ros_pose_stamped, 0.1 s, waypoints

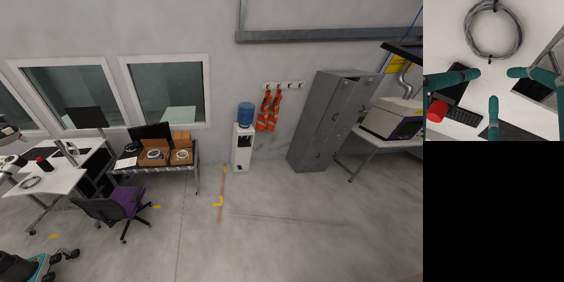R 602 -92 1183, 35 -14 -93, 40 92 1, 45, tips 0 -28 199, 25 15 199, -25 15 199. Base. Camera -1113 -1519 2180, 75 -33 -57, -41 -91 -2
pose: {position: {x: 0.6022, y: -0.0924, z: 1.1834}, orientation: {x: 0.199, y: 0.961, z: -0.034, w: 0.191}}
gripper: {position: 0.0449}
thumb: {thumb_x: 0.0000, thumb_y: -0.0284, thumb_z: 0.1994}
index: {index_x: 0.0253, index_y: 0.0146, index_z: 0.1990}
middle: {middle_x: -0.0250, middle_y: 0.0147, middle_z: 0.1992}
base: {forward: 0.0000, left: 0.0000, turn_left: 0.000}

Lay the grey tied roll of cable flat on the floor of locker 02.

pose: {position: {x: 0.5327, y: -0.1173, z: 1.1734}, orientation: {x: 0.243, y: 0.969, z: -0.013, w: 0.051}}
gripper: {position: 0.0446}
thumb: {thumb_x: 0.0000, thumb_y: -0.0286, thumb_z: 0.1995}
index: {index_x: 0.0255, index_y: 0.0148, index_z: 0.1990}
middle: {middle_x: -0.0252, middle_y: 0.0148, middle_z: 0.1992}
base: {forward: -0.0001, left: 0.0003, turn_left: 0.000}
